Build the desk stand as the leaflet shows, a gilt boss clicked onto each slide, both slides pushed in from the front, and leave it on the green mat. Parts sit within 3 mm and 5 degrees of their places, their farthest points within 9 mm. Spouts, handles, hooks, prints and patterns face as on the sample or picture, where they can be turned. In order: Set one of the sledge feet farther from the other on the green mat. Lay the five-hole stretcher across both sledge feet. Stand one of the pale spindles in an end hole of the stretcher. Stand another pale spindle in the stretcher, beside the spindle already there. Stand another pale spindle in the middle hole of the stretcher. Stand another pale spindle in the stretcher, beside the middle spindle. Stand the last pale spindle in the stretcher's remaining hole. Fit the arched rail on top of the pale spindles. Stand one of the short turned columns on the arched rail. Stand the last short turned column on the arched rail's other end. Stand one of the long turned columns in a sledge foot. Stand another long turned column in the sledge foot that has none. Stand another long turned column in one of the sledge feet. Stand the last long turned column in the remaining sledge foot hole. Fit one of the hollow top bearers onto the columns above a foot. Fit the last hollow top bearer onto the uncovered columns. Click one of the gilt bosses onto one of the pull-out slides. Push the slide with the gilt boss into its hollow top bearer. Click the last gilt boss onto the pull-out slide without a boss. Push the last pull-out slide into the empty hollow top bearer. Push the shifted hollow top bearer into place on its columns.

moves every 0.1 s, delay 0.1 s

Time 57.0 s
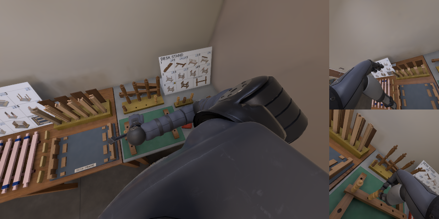C562 R460661309497600509470491595000t515535625i516555626m506545563r490543556l478542551e543621314 L376547293500600500566500425096t515512623i521394624m504394625r487393622l472396602e374537205 E459562

hold
R500501501
R500503501
R500505501
R500507501
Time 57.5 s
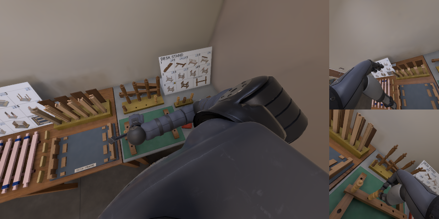C562 R460662310497600509469491595000t515535625i516555626m506545563r490543556l478542551e544621314 L376547293500600500566500425096t515512623i521394624m504394625r487393622l472396602e374537205 E459562

R501507501
R501506500
R500504500
R500503500
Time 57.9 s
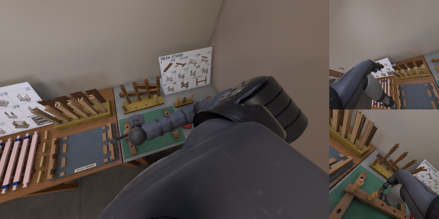C562 R460665310497600509469491595000t515535625i516555626m506545563r490543556l478542551e544621314 L376547293500600500566500425096t515512623i521394624m504394625r487393622l472396602e374537205 E459562

hold
hold
R501502500
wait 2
R501503501499500500500
R501504501
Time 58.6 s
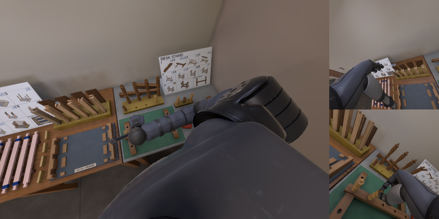C562 R460665310497600509469491595000t515535625i516555626m506545563r490543556l478542551e544621314 L376547293500600500566500425096t515512623i521394624m504394625r487393622l472396602e374537205 E459562

R501506502498500500500
R501509503497500500500
R502512503
R503514502
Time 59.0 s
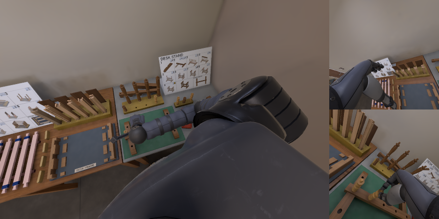C562 R460666311496600506469493595000t515535625i516555626m506545563r490543556l478542551e545621314 L376547293500600500566500425096t515512623i521394624m504394625r487393622l472396602e374537205 E459562

R503515501499500499500
R504519501
R504520501
R505521502
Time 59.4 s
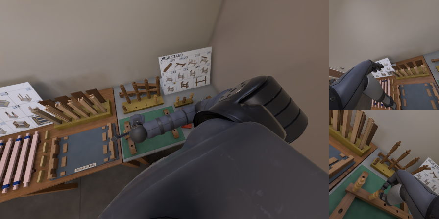C561 R459668312495600506469493595000t515536624i516555626m506545563r490543556l478542551e545621315 L376547293500600500566500425096t515512623i521394624m504394625r487393622l472396602e373537206 E459562

hold
hold
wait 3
R504519501
R503515501e499500501
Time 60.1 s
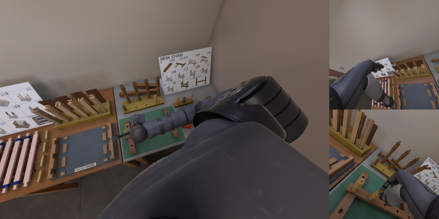C561 R459668312494600506469493595000t515536624i516555626m506545563r490543556l478542551e546621315 L376547293500600500566500425096t515512623i521394624m504394625r487393622l472396602e373537206 E459562

R502509501
R501504501t500507498i501493497
R501501501t500503499i500498499
R501499500t500499500i500501500
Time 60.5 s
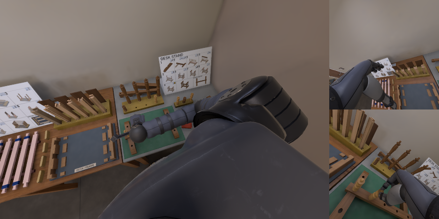C562 R460667311496600505469494595000t515535624i516555626m506545563r490543556l478542551e545621315 L376547293500600500566500425096t515512623i521394624m504394625r487393622l472396602e374537205 E459562

Rt500498500i500502500
R500499500t500497500i499503500
R500498500t500496500i499504500
R500496501t500495500i499509500m500499505r500499502l501498502
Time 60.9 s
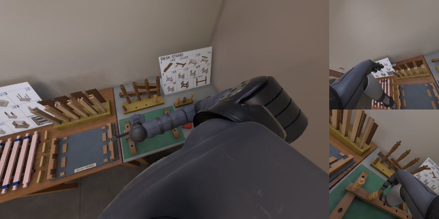C562 R460667311497600505469494595003t515533624i516557626m506545563r490543556l478542551e545621315 L376547293500600500566500425096t515512623i521394624m504394625r487393622l472396602e374537205 E459562

R502492506t500498500i499507500m500499504r500498506l500499502
R504488514m500499508r500500505l500498505
R510487528i500501500r500499503l500499504
R515488540501500500500m500501504r500500502e521482522
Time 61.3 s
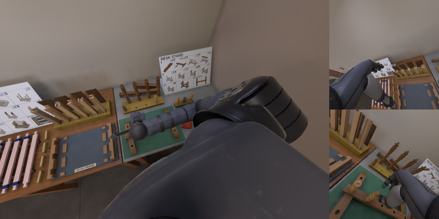C562 R461663314497600505469494595010t515529624i515565626m506543568r490541561l478540554e546619316 L376547293500600500566500425096t515512623i521394624m504394625r487393622l472396602e374537205 E459562

R521491547m500500502r500500502l501500502e528477524
R524495550501500500500m500500502r500500502e532476521
R526499550m500500502r500500502l500500502e533475518
R527503549501500500500m500500502r500500502l500500502e531475515
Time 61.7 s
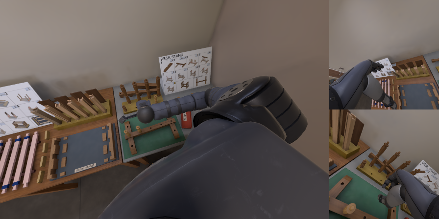C562 R469660332497600506469493595010t515529624i515565626m506543572r490541563l479539557e557611325 L376547293500600500566500425096t515512623i521394624m504394625r487393622l472396602e374537205 E459562

R526507549r500500502e527476512
R523511550501501500500r500499501e521479509
R518513550r500499501e514484508
R514514546501500500500e507489506
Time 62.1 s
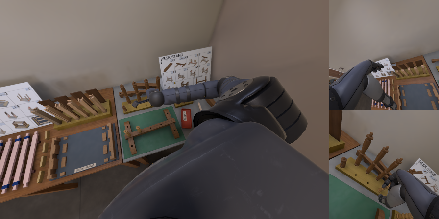C562 R480662354497600507469493595010t515529624i515565626m506543574r490541566l478539559e568601331 L376547293500600500566500425096t515512623i521394624m504394625r487393622l472396602e374537205 E459562

R509511535
R505507523
R502503510
hold
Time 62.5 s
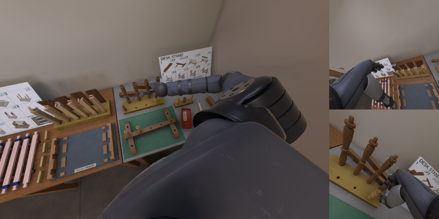C562 R484667370497600507469492595010t515529624i515565626m506543574r490540566l478539559e570597333 L376547293500600500566500425096t515512623i521394624m504394625r487393622l472396602e374537205 E459562

hold
hold
hold
R500503500
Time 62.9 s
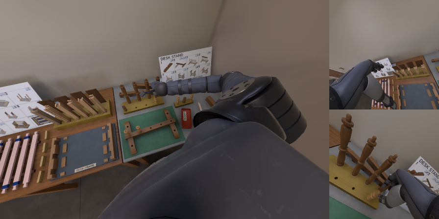C562 R484667370497600508469492595010t515529624i515565626m506543574r490540566l478539559e570597333 L376547293500600500566500425096t515512623i521394624m504394625r487393622l472396602e374537205 E459562

R500505500
R499508500501501500500
R499510500
R500509499
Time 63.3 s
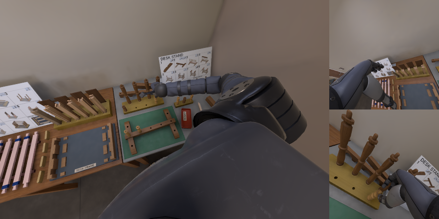C562 R484670370497600508470491595010t515529624i515565626m506543574r490540566l478539559e569599332 L376547293500600500566500425096t515512623i521394624m504394625r487393622l472396602e374537205 E459562

R500506500
R500503500
hold
hold
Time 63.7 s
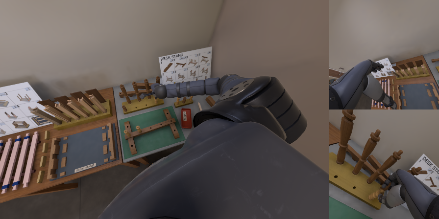C562 R484672370497600509470491595010t515529624i515565626m506543574r490540566l478539559e569600332 L376547293500600500566500425096t515512623i521394624m504394625r487393622l472396602e374537205 E459562

Rt500505500i501493500
hold
Rt500505500i501492499
Rt500504500i501493499
Rt500504500i500494500
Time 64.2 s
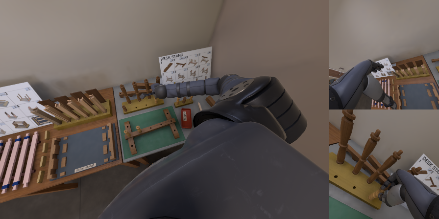C562 R484672370497600509470491595001t515534624i516557626m506543574r490540566l478539559e569600332 L376547293500600500566500425096t515512623i521394624m504394625r487393622l472396602e374537205 E459562

Rt500505500i499500500
Rt500504499i500496498m500500499r500500499
Rt501508497i502490496m500500497r500500497l501500498
Rt501509496i502491496
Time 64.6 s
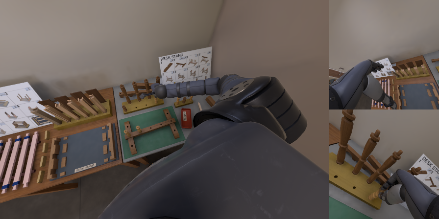C562 R484672370497600509470491595000t515535625i516555627m506543574r490540566l478539559e569600332 L376547293500600500566500425096t515512623i521394624m504394625r487393622l472396602e374537205 E459562

Ri501495497m500500497r500500497l501500497
Rm500500497r500500497
Rt502511497m500500497r500500497l501500498
Rt502509498i501493497m500500497r500500497l500500498
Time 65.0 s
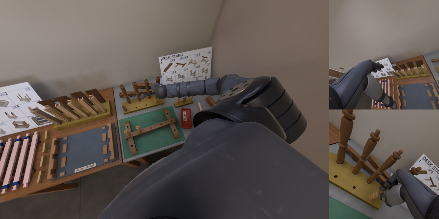C562 R484672370498600509470491595000t515535624i516555626m506543570r490540562l479539556e569600332 L376547293500600500566500425096t515512623i521394624m504394625r487393622l472396602e374537205 E459562

R500498500
R500496500t501507498i501491497m500500497r500501497l500500498
R500491497
R499486490m500500497r500501498l500501498
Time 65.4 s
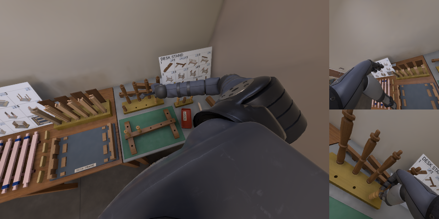C562 R484671370497600509470491595000t515536624i516556626m507544567r490540559l479540554e569600332 L376547293500600500566500425096t515512623i521394624m504394625r487393622l472396602e374537205 E459562

R497484478
R495484465
R494485456t502508498m500501498r499501499l500501499e500505496
R494487451e497508495
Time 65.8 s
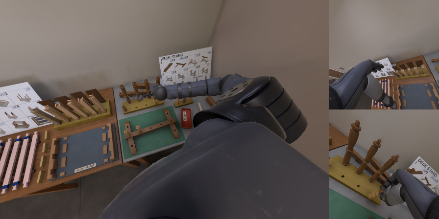C562 R483665361497600509470491595000t515536624i516555625m507544564r490541557l478540552e570600331 L376547293500600500566500425096t515512623i521394624m504394625r487393622l472396602e374537205 E459562

R493489448
R493492447r500502499
R493494448
R494497448
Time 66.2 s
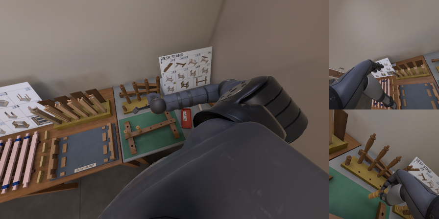C562 R480660340497600509470491595000t515536624i516555626m507545563r490542556l478541551e568605327 L376547293500600500566500425096t515512623i521394624m504394625r487393622l472396602e374537205 E459562

R494500453e486519484
R495503461e487516486
R497505473
R498505486
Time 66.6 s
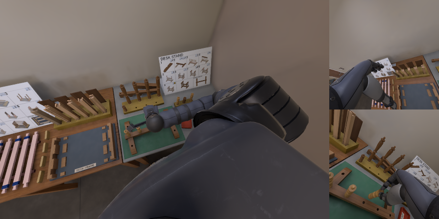C562 R478660320497600509471490595000t515536624i516555626m507545563r490543556l478541551e563613321 L376547293500600500566500425096t515512623i521394624m504394625r487393622l472396602e374537205 E459562

R499503495
hold
hold
hold
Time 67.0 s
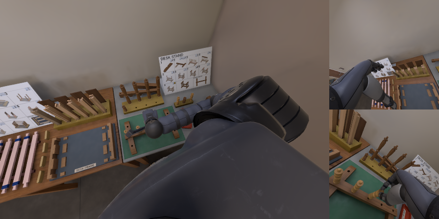C562 R477661316497600509470491595000t515536624i516555626m507545563r490543556l478541551e561615318 L376547293500600500566500425096t515512623i521394624m504394625r487393622l472396602e374537205 E459562

R500501501499500499500
hold
R499502502498500498500
R498503503497500497500
R498502502497500497500
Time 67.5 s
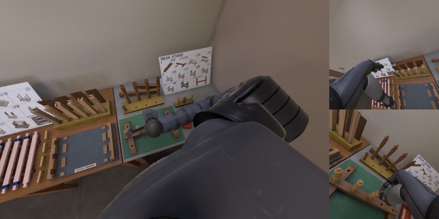C562 R477662316499600507470493595000t515536624i516555626m507545563r490543556l478541551e561615319 L376547293500600500566500425096t515512623i521394624m504394625r487393622l472396602e374537205 E459562

R499501501498499498500
hold
R501500500500500499500
hold
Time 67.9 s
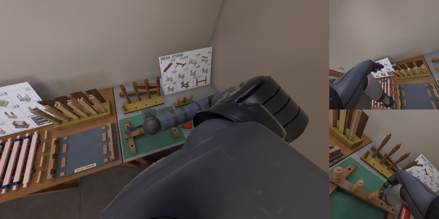C562 R477663317502600504469497595000t515536624i516555626m507545563r490543556l478541551e560615319 L376547293500600500566500425096t515512623i521394624m504394625r487393622l472396602e374537205 E459562

R500500500
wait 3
R500501500
R499503500
R499505500
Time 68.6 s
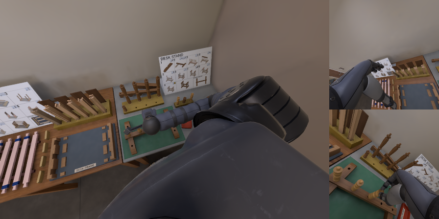C562 R477663317503600504470497595000t515536624i516555626m507545563r490543556l478541551e560615319 L376547293500600500566500425096t515512623i521394624m504394625r487393622l472396602e374537205 E459562

R500505500
R501505500
hold
R500502500
